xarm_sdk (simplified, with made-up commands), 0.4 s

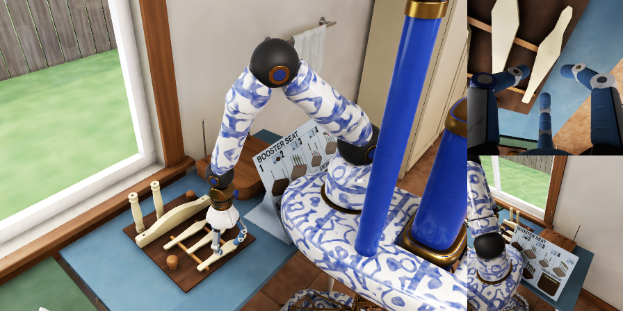R 296 265 65, 0 -1 -100, -99 17 0, 50, tips 0 -33 146, 29 17 147, -28 17 147. Base. Camera -248 779 867, 58 -60 -55, -73 -68 -3
arm.set_servo_cartesian([296.2, 265.5, 65.0, -179.9, -0.5, -99.6])
arm.set_gripper_position(300)
arm.move_thumb(0.0, -33.3, 146.4)
arm.move_index(28.5, 16.8, 146.6)
arm.move_middle(-28.4, 16.6, 146.5)
base.move(0.0, 0.0, 0.0)

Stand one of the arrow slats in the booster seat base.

arm.set_servo_cartesian([295.8, 264.8, 49.6, -179.9, -0.5, -100.1])
arm.set_gripper_position(339)
arm.move_thumb(0.0, -36.3, 146.4)
arm.move_index(31.6, 17.8, 146.6)
arm.move_middle(-31.4, 18.6, 146.5)
base.move(-0.1, 0.1, 0.0)
